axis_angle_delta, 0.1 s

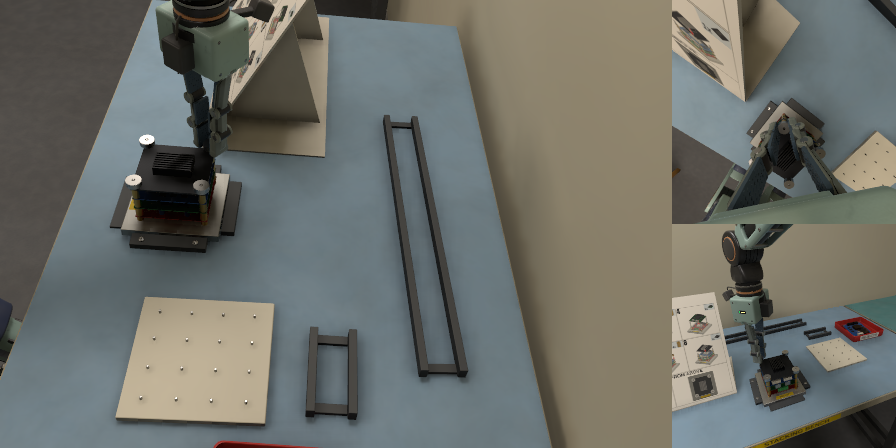R 463 183 99, 0 0 -100, 80 -61 0, 17. Base. Camera 585 -499 675, 6 68 -73, 100 1 9

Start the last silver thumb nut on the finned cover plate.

position: 0.0 0.0 -0.1; rotation: 0.00 0.00 -1.00 26.0; gripper: 0.9
base: 0.0 0.0 0.0
